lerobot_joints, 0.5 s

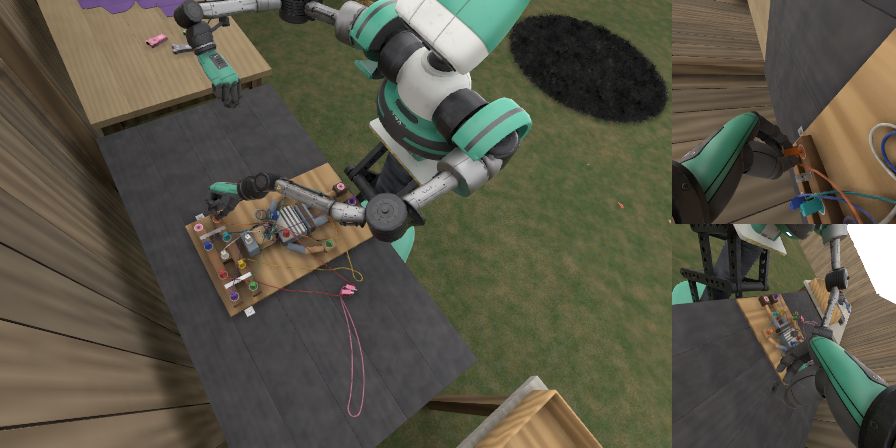R joints 75 72 -60 86 122 -95 -99, 454 -345 224, 19 8 -98, -39 92 0, 11, tips 22 31 124, 21 63 126, 5 50 120, -9 33 67, -20 34 60. L joints 75 5 -95 66 26 -35 2, 623 -127 53, 69 17 -71, -24 97 0, 1, tips 21 -36 125, 21 -59 127, 5 -43 115, -9 -33 67, -20 -34 60. Torso joints 281. Base. Camera 671 409 928, -34 -33 -88, -83 55 12
{"right_j1.pos": 74.9, "right_j2.pos": 71.8, "right_j3.pos": -60.2, "right_j4.pos": 86.1, "right_j5.pos": 121.8, "right_j6.pos": -95.2, "right_j7.pos": -99.4, "right_grip.pos": 11, "right_thumb_x.pos": 22.1, "right_thumb_y.pos": 30.8, "right_thumb_z.pos": 124.5, "right_index_x.pos": 21.1, "right_index_y.pos": 63.3, "right_index_z.pos": 125.8, "right_middle_x.pos": 4.8, "right_middle_y.pos": 50.4, "right_middle_z.pos": 119.9, "right_ring_x.pos": -9.1, "right_ring_y.pos": 32.6, "right_ring_z.pos": 66.9, "right_little_x.pos": -19.7, "right_little_y.pos": 34.1, "right_little_z.pos": 60.1, "left_j1.pos": 75.1, "left_j2.pos": 4.8, "left_j3.pos": -94.9, "left_j4.pos": 65.8, "left_j5.pos": 26.4, "left_j6.pos": -34.7, "left_j7.pos": 1.7, "left_grip.pos": 1, "left_thumb_x.pos": 20.5, "left_thumb_y.pos": -35.5, "left_thumb_z.pos": 125.2, "left_index_x.pos": 21.1, "left_index_y.pos": -59.1, "left_index_z.pos": 126.8, "left_middle_x.pos": 5.0, "left_middle_y.pos": -43.2, "left_middle_z.pos": 115.0, "left_ring_x.pos": -8.9, "left_ring_y.pos": -32.9, "left_ring_z.pos": 66.9, "left_little_x.pos": -19.6, "left_little_y.pos": -34.5, "left_little_z.pos": 60.2, "t1.pos": 281.1, "forward.pos": 0.0, "left.pos": 0.0, "turn_left.pos": 0.0}

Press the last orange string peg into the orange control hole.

{"right_j1.pos": 74.9, "right_j2.pos": 71.7, "right_j3.pos": -60.2, "right_j4.pos": 86.0, "right_j5.pos": 121.8, "right_j6.pos": -95.2, "right_j7.pos": -99.4, "right_grip.pos": 12, "right_thumb_x.pos": 22.0, "right_thumb_y.pos": 30.9, "right_thumb_z.pos": 124.5, "right_index_x.pos": 21.1, "right_index_y.pos": 63.3, "right_index_z.pos": 125.8, "right_middle_x.pos": 4.7, "right_middle_y.pos": 50.2, "right_middle_z.pos": 120.3, "right_ring_x.pos": -9.4, "right_ring_y.pos": 32.5, "right_ring_z.pos": 66.8, "right_little_x.pos": -19.1, "right_little_y.pos": 34.2, "right_little_z.pos": 60.2, "left_j1.pos": 74.7, "left_j2.pos": 4.9, "left_j3.pos": -95.0, "left_j4.pos": 65.8, "left_j5.pos": 25.8, "left_j6.pos": -34.5, "left_j7.pos": 2.0, "left_grip.pos": 0, "left_thumb_x.pos": 22.6, "left_thumb_y.pos": -37.1, "left_thumb_z.pos": 123.6, "left_index_x.pos": 20.6, "left_index_y.pos": -52.0, "left_index_z.pos": 124.7, "left_middle_x.pos": 4.9, "left_middle_y.pos": -44.4, "left_middle_z.pos": 116.5, "left_ring_x.pos": -8.8, "left_ring_y.pos": -32.9, "left_ring_z.pos": 67.5, "left_little_x.pos": -19.1, "left_little_y.pos": -34.5, "left_little_z.pos": 60.2, "t1.pos": 280.9, "forward.pos": 0.0, "left.pos": 0.0, "turn_left.pos": 0.0}
